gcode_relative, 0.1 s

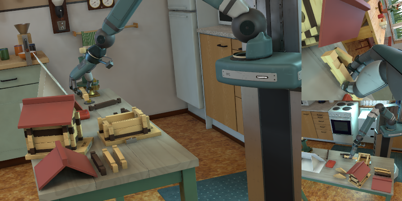R 376 -569 175, -27 -34 -90, 87 -49 -7, 12, tips 14 34 124, 24 60 125, 6 61 125. Base. Camera 1350 918 550, -64 -73 -24, -73 68 -11

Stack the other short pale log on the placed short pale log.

G91 G1 X1.4 Y26.6 Z3.3 A-0.4 B-0.6 C1.0 S0.0
